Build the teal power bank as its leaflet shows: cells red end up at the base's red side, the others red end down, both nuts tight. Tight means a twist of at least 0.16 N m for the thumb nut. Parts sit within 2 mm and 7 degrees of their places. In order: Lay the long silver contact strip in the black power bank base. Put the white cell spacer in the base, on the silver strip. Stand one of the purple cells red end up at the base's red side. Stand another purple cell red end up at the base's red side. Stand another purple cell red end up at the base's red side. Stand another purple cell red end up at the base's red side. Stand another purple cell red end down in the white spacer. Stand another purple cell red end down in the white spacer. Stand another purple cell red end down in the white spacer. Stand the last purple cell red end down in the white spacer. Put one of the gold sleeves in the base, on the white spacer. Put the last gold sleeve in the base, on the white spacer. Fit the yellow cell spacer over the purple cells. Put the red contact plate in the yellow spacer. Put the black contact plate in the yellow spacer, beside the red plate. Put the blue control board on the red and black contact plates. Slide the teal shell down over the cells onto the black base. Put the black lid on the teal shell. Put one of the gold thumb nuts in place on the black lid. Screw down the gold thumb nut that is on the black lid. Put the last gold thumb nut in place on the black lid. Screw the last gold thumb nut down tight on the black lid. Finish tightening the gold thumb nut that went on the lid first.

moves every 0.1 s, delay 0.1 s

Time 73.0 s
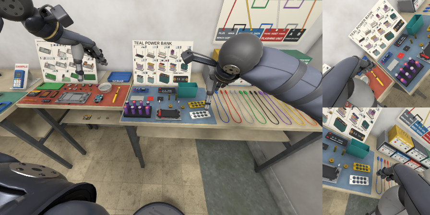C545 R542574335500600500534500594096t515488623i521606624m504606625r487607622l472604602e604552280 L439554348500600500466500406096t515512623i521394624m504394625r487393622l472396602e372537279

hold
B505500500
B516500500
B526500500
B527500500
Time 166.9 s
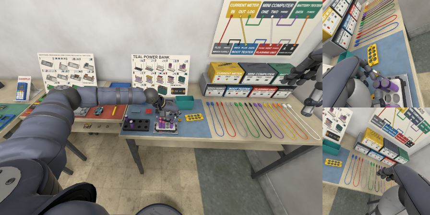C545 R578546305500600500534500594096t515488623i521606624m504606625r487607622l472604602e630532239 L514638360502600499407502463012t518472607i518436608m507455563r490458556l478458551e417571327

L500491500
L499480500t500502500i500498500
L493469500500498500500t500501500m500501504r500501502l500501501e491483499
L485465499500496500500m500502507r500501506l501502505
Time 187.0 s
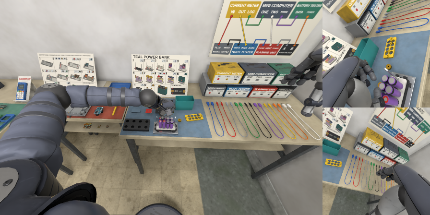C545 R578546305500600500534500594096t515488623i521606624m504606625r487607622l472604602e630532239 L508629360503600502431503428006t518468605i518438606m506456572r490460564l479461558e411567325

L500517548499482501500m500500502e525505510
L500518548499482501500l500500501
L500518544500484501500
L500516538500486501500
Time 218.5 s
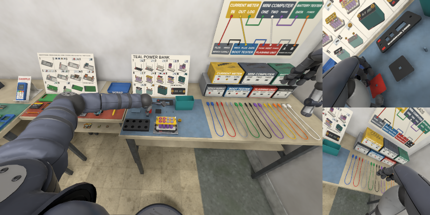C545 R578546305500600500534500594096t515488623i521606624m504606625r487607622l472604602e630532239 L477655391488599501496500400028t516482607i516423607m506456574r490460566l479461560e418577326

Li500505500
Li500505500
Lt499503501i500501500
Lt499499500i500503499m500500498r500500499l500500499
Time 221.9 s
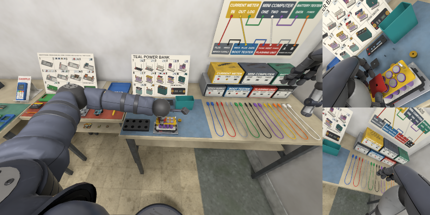C545 R578546305500600500534500594096t515488623i521606624m504606625r487607622l472604602e630532239 L500633357493600501497500400022t517479607i517429608m506455563r490457556l478458551e423571329

L500504500
L500504501500499501500
L500505500500499501500
L500504500
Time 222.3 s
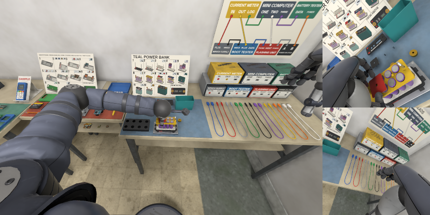C545 R578546305500600500534500594096t515488623i521606624m504606625r487607622l472604602e630532239 L500635357491600500498500400022t517479607i517429608m506455563r490457556l478458551e424572329

hold
hold
hold
L499500500
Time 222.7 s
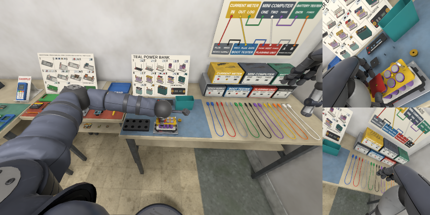C545 R578546305500600500534500594096t515488623i521606624m504606625r487607622l472604602e630532239 L500635357490600501498501400022t516479606i517429608m506455563r490457556l478458551e424572329

L499497499
L500497499
hold
L500500499
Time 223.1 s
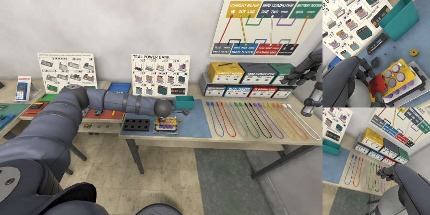C545 R578546305500600500534500594096t515488623i521606624m504606625r487607622l472604602e630532238 L500635357490600500498500400022t517479607i517429608m506455563r490457556l478458551e424572329

L500502500
L500504500
L500504500
hold
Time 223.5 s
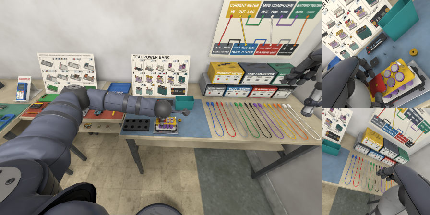C545 R578546305500600500534500594096t515488623i521606624m504606625r487607622l472604602e630532239 L500636357490600500498500400022t517479607i517429608m506455563r490457556l478458551e424572329

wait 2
Lt500497499i501504499
Lt500501500i500501500
Lt500502500i500498500
Lt499503500i499497500
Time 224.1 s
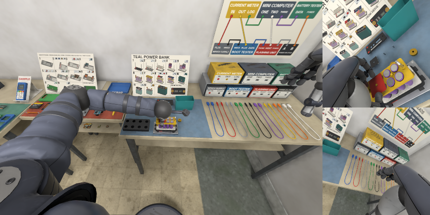C545 R578546305500600500534500594096t515488623i521606624m504606625r487607622l472604602e630532239 L500636357490600501498500400022t517479607i517429608m506455563r490457556l478458551e424572329

Li499495500m500500501
Lt500501500i500497500m500501505r500501502l500501501
Lm500500506r500502506l501502505
Lm500500506r500502504l500502504
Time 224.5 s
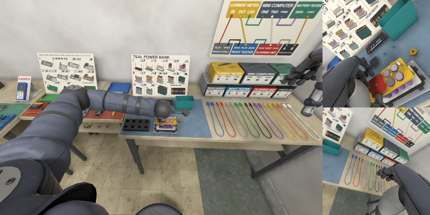C545 R578546305500600500534500594096t515488623i521606624m504606625r487607622l472604602e630532239 L500636357490600500498500400027t516482607i516425608m506456564r490457556l478458551e424572329

Lm500500506r500502507l501501506
Lm500501505
Lr500500506l501500504
Lr500500504
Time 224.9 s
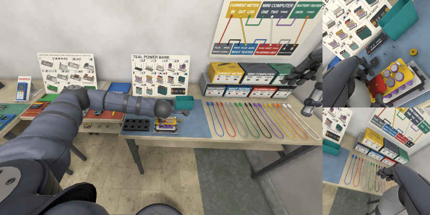C545 R578546305500600500534500594096t515488623i521606624m504606625r487607622l472604602e630532239 L500636357490600501498500400026t516482607i517424608m506456573r490460563l479461558e424572329

L499502500r500500504
L499498500
L499490501
L498484507t499502500i499498500r500499502
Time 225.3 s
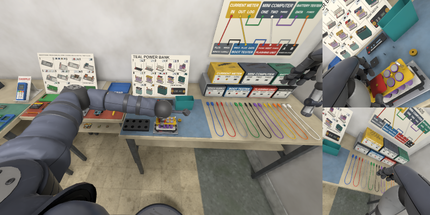C545 R578546305500600500534500594096t515488623i521606624m504606625r487607622l472604602e630532239 L500635356490599500498500400026t516482607i517424608m506457573r490460567l479461559e424572329

L496484517r500500499e496488501
L494493530500501501500t500502500m500500501e497490501
L493505542e501496501
L491516548
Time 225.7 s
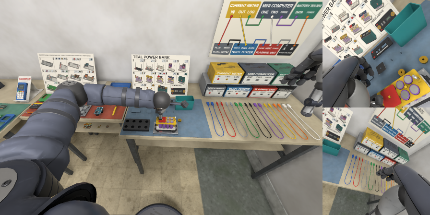C545 R578546305500600500534500594096t515488623i521606624m504606625r487607622l472604602e630532239 L498630366489599500497500400029t516484607i516423608m506457574r490460567l479461559e423568330

L491522549500501501500
L492527544
L494531536
L495529524
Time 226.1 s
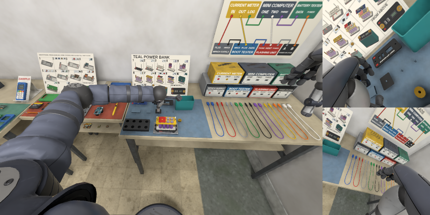C545 R578546305500600500534500594096t515488623i521606624m504606625r487607622l472604602e630532238 L494640385488599500497499400029t516484607i516423608m506457574r490460566l479461559e426571330

L498523512
L499514504e504504500
L500506501
hold
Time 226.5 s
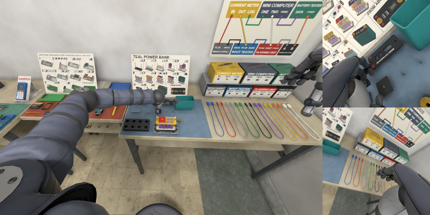C545 R578546305500600500534500594096t515488623i521606624m504606625r487607622l472604602e630532238 L493649390488599500497500400029t516484607i516423608m506457574r490460566l479461559e429575330

hold
hold
L500505500
L500509499
L500512499500501500500
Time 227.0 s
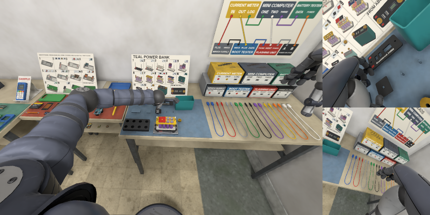C545 R578546305500600500534500594096t515488623i521606624m504606625r487607622l472604602e630532239 L493649390488599500497500400029t516484607i516423608m506457574r490460566l479461559e430575330

L500512500
L500510500
L500507500
hold
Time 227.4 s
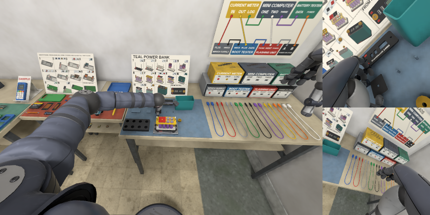C545 R578546305500600500534500594096t515488623i521606624m504606625r487607622l472604602e630532239 L494654390488599500496500400029t516484607i516423608m506457574r490460566l479460559e431578329

hold
hold
Lt500495500i501507500
Li501509500
Li501505500
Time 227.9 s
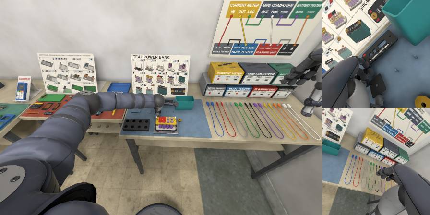C545 R578546305500600500534500594096t515488623i521606624m504606625r487607622l472604602e630532239 L493655390488599500496500400028t516483607i516424608m506457574r490460566l479461559e431578329

Lt501497500i501504500
Lt500501499i500502499
Lt500499499i500504498m500500499r500499498
Lt500496498i501506497m500500497r500500497l500500497
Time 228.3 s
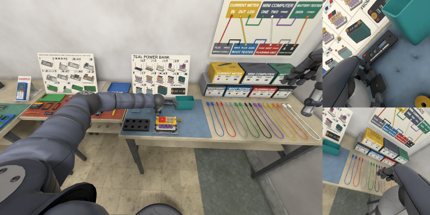C545 R578546305500600500534500594096t515488623i521606624m504606625r487607622l472604602e630532239 L493655390488599500496500400022t516480607i517430608m506457574r490460566l479461559e431578329

Lt500494499i501506498r500500497
Li501508498m500500497r500500497l501500497
Lt500494498m500500497r500500497l501499498
Lm500500497r500500497l501499498
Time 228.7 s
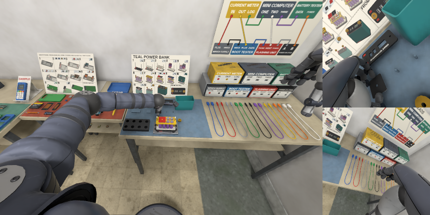C545 R578546305500600500534500594096t515488623i521606624m504606625r487607622l472604602e630532239 L493655390488599500496500400022t517480607i517430608m506457571r490460563l479460556e431578329

Lm500500497r500500497l500500498
Lm500500497r500500497l500500498
L500496500
L500487500m500500497r500499498l500499498
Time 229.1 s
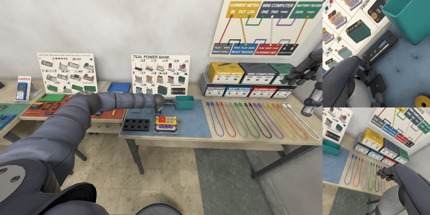C545 R578546305500600500534500594096t515488623i521606624m504606625r487607622l472604602e630532239 L493655390488599500496500400022t517480607i517430608m506456568r490460560l479460554e431578329

L502475495
L506464486e492482503
L511460477m500499498r500499498l500499499e493480503
L516463469500500499500e495485502
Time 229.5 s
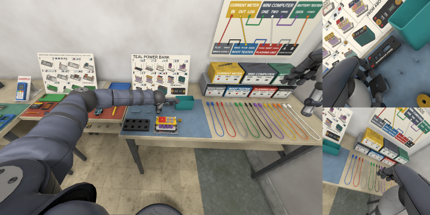C545 R578546305500600500534500594096t515488623i521606624m504606625r487607622l472604602e630532238 L495646388488599501496500400022t517480607i517430608m506456565r490459558l478459552e428574330

L519469463e499489502
L521474459499500498500t499494498m500499499r499498499e502493502
L522478458499499498500e507494503
L521483458499499498500
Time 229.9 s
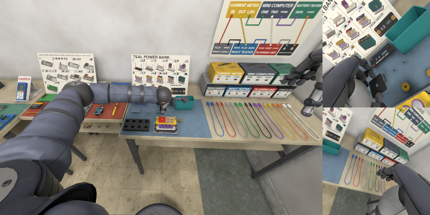C545 R578546305500600500534500594096t515488623i521606624m504606625r487607622l472604602e630532239 L502632373491600501496501400022t517480607i517430608m506455563r490458556l478458551e427569331

L518493464
L514506474
L508514484
L503516493
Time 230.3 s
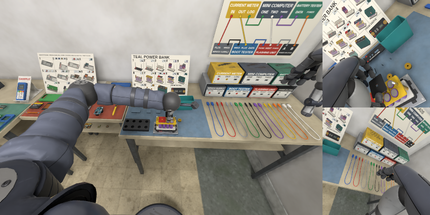C545 R578546305500600500534500594096t515488623i521606624m504606625r487607622l472604602e630532239 L510628358493600501497500400022t516479607i517430608m506455563r490457556l478458551e432569332

L500512498
L500506500500500499500
hold
hold
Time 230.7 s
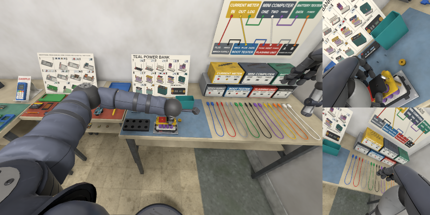C545 R578546305500600500534500594096t515488623i521606624m504606625r487607622l472604602e630532239 L511633356493600500497500400022t516479607i517430608m506455563r490457556l478458551e433572331

L500499500
hold
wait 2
L500502500
L500503500501501500500
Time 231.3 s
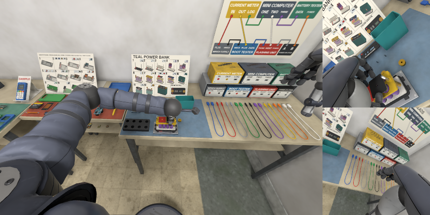C545 R578546305500600500534500594096t515488623i521606624m504606625r487607622l472604602e630532239 L511633356493600500497500400022t516479607i517430608m506455563r490457556l478458551e433572331

L500504500
L500504500
L500504500
L500504500
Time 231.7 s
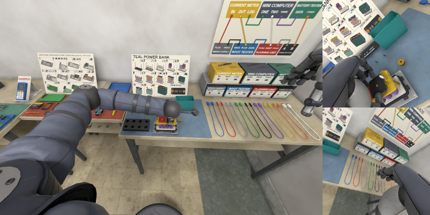C545 R578546305500600500534500594096t515488623i521606624m504606625r487607622l472604602e630532239 L511635356493600501496501400022t516479607i517430608m506455563r490457556l478458551e433573331

hold
L499503500
hold
hold
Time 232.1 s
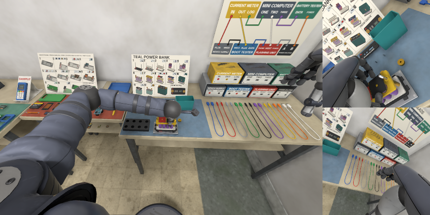C545 R578546305500600500534500594096t515488623i521606624m504606625r487607622l472604602e630532239 L511635357493600502496501400022t516479607i517430608m506455563r490457556l478458551e433573331

L499500500
L499497500
hold
hold
